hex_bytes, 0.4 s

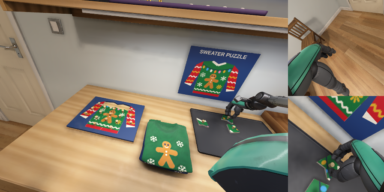R 560 455 534, 0 100 1, 11 -1 99, 22, tips 15 28 124, 24 65 125, 7 66 126, -9 40 66, -22 39 59. L -563 329 -186, 0 100 1, 85 0 -53, 96, tips 15 12 123, 21 -106 124, 4 -106 125, -13 -107 122, -28 -104 102. Base. Head -34 27. Camera 495, 5 56 83, 100 -8 0

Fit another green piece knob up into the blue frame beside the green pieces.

8007F786F800800800DC68038438008007AF7F98007B27F87F38007FE7FC802815800800800800800800000800800800800800800800800800800800800800800800800800800800800
